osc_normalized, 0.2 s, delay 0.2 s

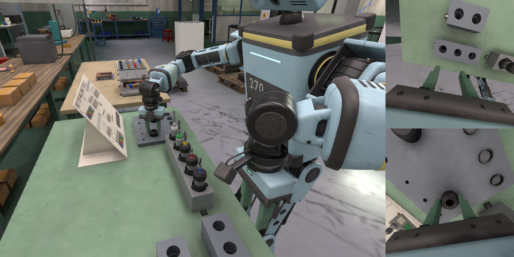R 467 -294 883, 0 0 -100, -92 40 0, 41. L 378 401 1058, 0 0 -100, -1 -100 0, 46. Base. Camera 592 655 1413, -28 -83 -48, -95 32 1

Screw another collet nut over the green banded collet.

[0.001, 0.008, 0.078, -0.001, 0.004, 0.014, 0.44, 0.000, 0.000, 0.000, 0.000, 0.000, 0.000, 0.16, 0.000, 0.000, 0.000]
